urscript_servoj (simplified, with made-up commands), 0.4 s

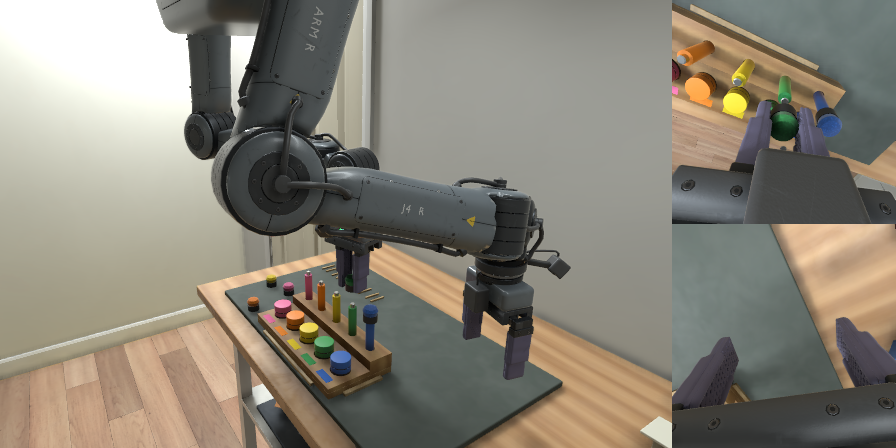R joints -28 3 13 108 -38 -76 -137, 245 -294 125, 2 0 -100, -26 -97 0, 94. L joints -5 12 -67 102 -6 -90 88, 155 -49 161, 0 0 -100, 26 -97 0, 26. Torso joints 758. Base. Camera -260 -663 527, 50 80 -32, 85 -53 -1
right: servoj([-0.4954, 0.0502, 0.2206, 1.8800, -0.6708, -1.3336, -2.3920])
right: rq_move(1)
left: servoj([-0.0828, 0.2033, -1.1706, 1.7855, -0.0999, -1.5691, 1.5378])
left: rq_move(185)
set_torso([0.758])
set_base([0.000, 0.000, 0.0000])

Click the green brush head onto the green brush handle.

right: servoj([-0.4948, 0.0488, 0.2221, 1.8799, -0.6722, -1.3342, -2.3927])
left: servoj([-0.0810, 0.2017, -1.1727, 1.7668, -0.0981, -1.5497, 1.5381])
left: rq_move(255)
